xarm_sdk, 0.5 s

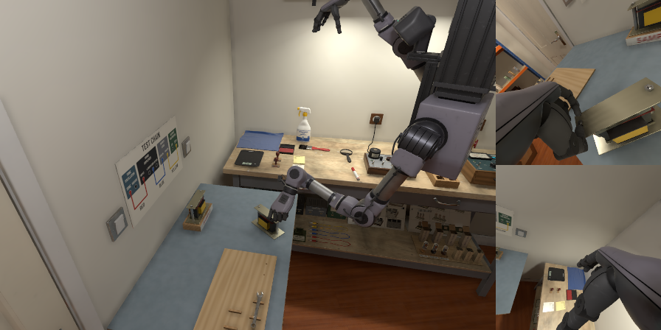R 555 -37 1726, 0 0 -100, 100 0 0, 96, tips 15 -12 123, 26 105 124, 5 106 125, -16 106 122, -40 102 103. L 458 401 990, 0 0 -100, 0 -100 0, 7, tips 15 -31 109, 22 -62 110, 5 -43 74, -11 -40 66, -27 -38 59. Base. Camera -132 1225 1857, 59 -63 -50, -74 -67 -2
right.set_servo_cartesian([554.7, -36.9, 1726.4, -180.0, 0.0, 90.0])
right.set_gripper_position(850)
right.move_thumb(15.0, -12.0, 123.1)
right.move_index(25.9, 105.4, 124.4)
right.move_middle(5.0, 106.3, 125.3)
right.move_ring(-16.1, 106.2, 121.7)
right.move_little(-39.7, 102.0, 103.2)
left.set_servo_cartesian([457.9, 401.0, 990.4, 179.7, -0.1, -0.2])
left.set_gripper_position(64)
left.move_thumb(15.4, -30.6, 108.8)
left.move_index(22.3, -62.3, 109.8)
left.move_middle(5.0, -43.4, 74.0)
left.move_ring(-11.3, -40.3, 65.8)
left.move_little(-27.0, -37.6, 59.3)
base.move(0.0, 0.0, 0.0)

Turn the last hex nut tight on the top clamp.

right.set_servo_cartesian([554.8, -36.9, 1726.5, -180.0, 0.0, 90.0])
left.set_servo_cartesian([458.4, 399.9, 989.5, 179.8, 0.0, -2.3])
left.set_gripper_position(0)
left.move_thumb(15.4, -35.6, 108.8)
left.move_index(21.1, -55.4, 109.9)
left.move_middle(5.0, -43.4, 74.1)
left.move_ring(-11.4, -40.5, 65.8)
left.move_little(-27.3, -37.5, 58.5)
base.move(-0.1, 0.2, 0.0)
